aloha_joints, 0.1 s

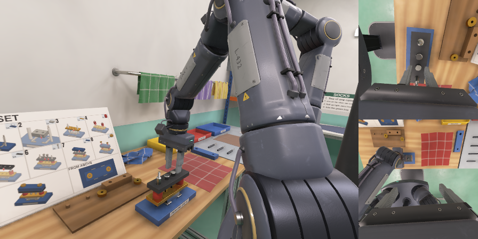R joints -23 -1 17 82 -16 111 36, 295 -150 468, 0 0 -100, -1 -100 0, 110. L joints -58 46 -27 101 4 49 119, 383 -41 127, 0 0 -100, 100 -9 0, 32. Torso joints 513. Base. Camera 87 443 406, 50 -84 -20, -84 -53 9
[-1.020, 0.795, -0.470, 1.771, 0.062, 0.851, 2.075, 0.29, -0.401, -0.012, 0.290, 1.434, -0.279, 1.934, 0.628, 1.00, 0.513, 0.000, 0.000, 0.000]

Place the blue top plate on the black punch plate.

[-1.012, 0.773, -0.481, 1.721, 0.051, 0.920, 2.062, 0.29, -0.326, -0.046, 0.213, 1.504, -0.297, 1.858, 0.494, 0.93, 0.513, 0.000, 0.000, 0.000]
